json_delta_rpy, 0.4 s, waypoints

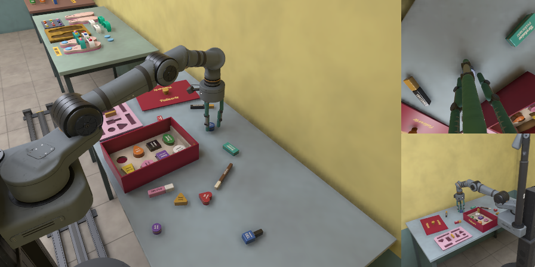R 700 184 27, 0 -1 -100, -1 -100 1, 50. Base. Camera 152 -615 755, 41 66 -63, 85 -53 0

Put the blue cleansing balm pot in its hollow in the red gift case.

{"arm": {"position": {"x": -0.7, "y": 0.8, "z": -1.0}, "grip": 0.25}}
